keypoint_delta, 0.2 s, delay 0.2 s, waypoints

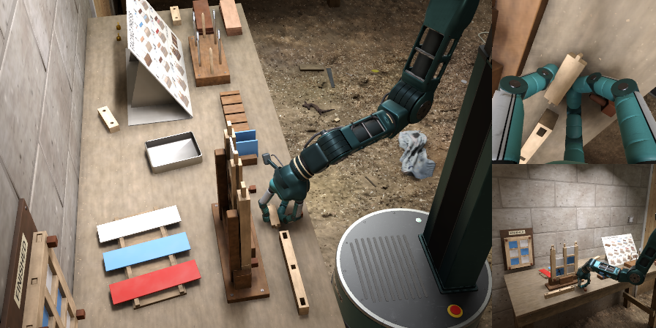R 64 1114 965, -21 98 -3, 96 22 16, 13, tips 0 -30 158, 6 4 146, -6 3 146. Base. Camera 1926, -1 70 72, 100 2 0

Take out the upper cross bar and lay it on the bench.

R499503500506503501498500500t500491497i494497496m506497496 B500500500
